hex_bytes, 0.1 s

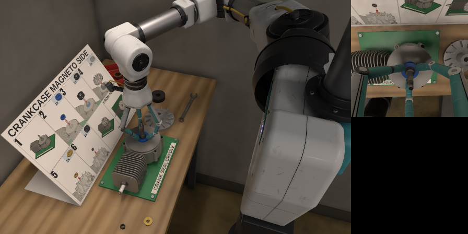R -103 710 627, 0 100 1, 75 -1 66, 27, tips 0 -17 197, 17 12 198, -19 10 199. Base. Camera 815, 0 71 70, 100 0 0

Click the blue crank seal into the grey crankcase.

7FF80081A800800800EFC800800800800800800800800800800800800
